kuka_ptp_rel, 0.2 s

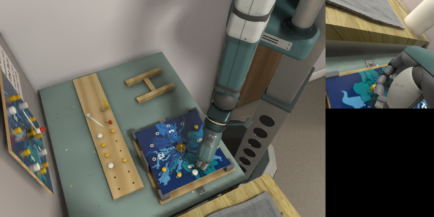R joints -96 67 112 -37 0, -6 480 42, 0 1 -100, -11 99 1, 0, tips 17 40 105, 20 51 106, 6 43 74. Torso joints 869. Base. Camera -119 861 840, 35 -48 -80, -81 -59 -1

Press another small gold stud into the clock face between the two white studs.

PTP_REL {A1 0.07, A2 0.08, A3 -0.03, A4 -0.05, A5 -0.06}
